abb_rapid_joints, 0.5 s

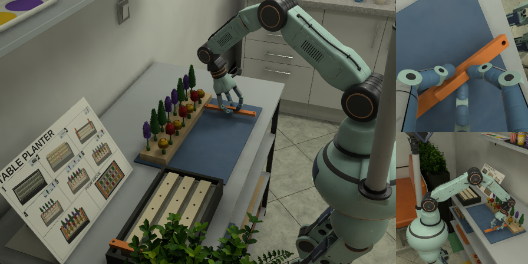R joints 19 49 81 -7 68 -135, 446 -198 48, -42 0 -91, -44 87 20, 20, tips 0 -19 146, 14 8 145, -16 10 146. Torso joints 309. Base. Camera 80 1215 981, 28 -76 -59, -94 -34 0
MoveAbsJ [19.2,49.3,80.9,-7.0,68.1,-134.7], vmax, fine, tool0;
g_MoveTo 19.9;
Set_thumb [0.0,-19.0,145.6];
Set_index [14.1,8.4,144.8];
Set_middle [-15.9,9.5,145.9];
Set_torso [309.0];
Set_base [0.0,0.0,0.0];

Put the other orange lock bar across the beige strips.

MoveAbsJ [10.1,40.5,88.1,-3.8,70.6,-127.4], vmax, fine, tool0;
g_MoveTo 4.5;
Set_thumb [0.0,-15.4,144.2];
Set_index [12.1,6.4,143.8];
Set_middle [-10.9,5.5,142.9];
